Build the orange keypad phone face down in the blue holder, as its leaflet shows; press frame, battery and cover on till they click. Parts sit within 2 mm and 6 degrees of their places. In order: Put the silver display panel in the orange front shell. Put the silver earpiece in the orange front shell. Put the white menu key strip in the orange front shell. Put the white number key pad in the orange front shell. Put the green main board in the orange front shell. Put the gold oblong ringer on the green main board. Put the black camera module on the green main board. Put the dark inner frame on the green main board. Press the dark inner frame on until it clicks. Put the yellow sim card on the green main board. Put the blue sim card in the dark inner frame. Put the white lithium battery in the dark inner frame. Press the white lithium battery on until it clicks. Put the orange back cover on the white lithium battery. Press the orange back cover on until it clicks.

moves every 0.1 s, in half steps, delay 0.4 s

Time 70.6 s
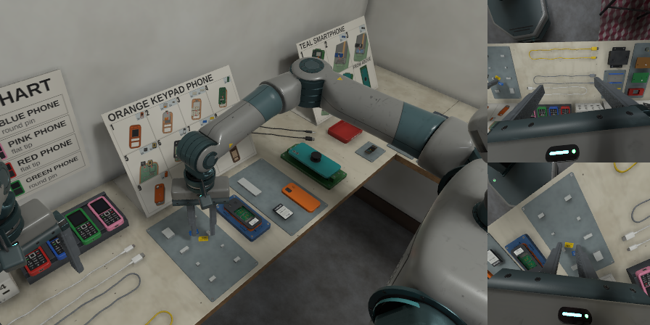C542 R482696395501600500400501490035e546616449 L421651326500600500437500422128e450600247

R503512499500500500496
R504528500
R504540500
R502542501
R502532501
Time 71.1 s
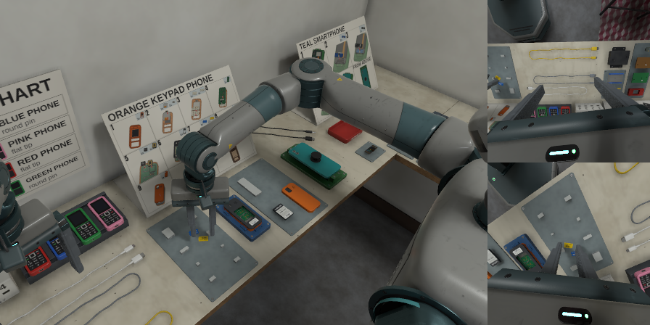C542 R482696394501600500401501490035e546616449 L421651325500600500437500422128e450600247

R504522500502502501500
R506510501502516501500
R509502500502528501495
R515502501500520500500
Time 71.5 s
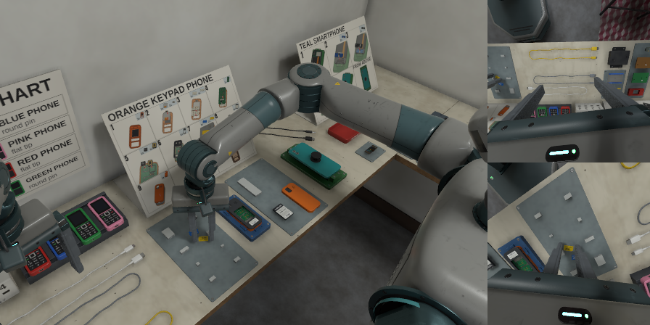C542 R482702394501600500401501490031e545620449 L421651325500600500437500422128e450600247

R524500501500502500500
R528500503500482500500
R532500503500468500500
R530500502500460500500
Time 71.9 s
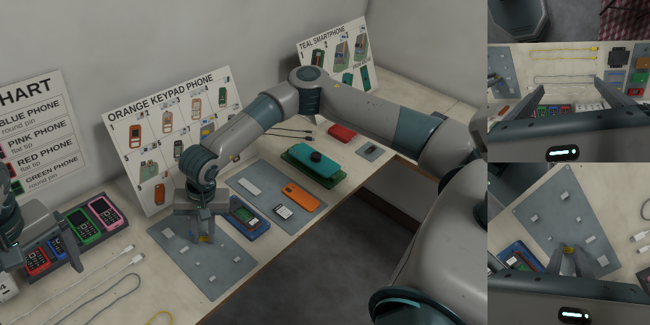C542 R482704394501600500400501498026e545621449 L421651325500600500437500422128e450600247

R529500504500456500500
R527500505501454498500
R528500507501454498500
R527500509500454500500
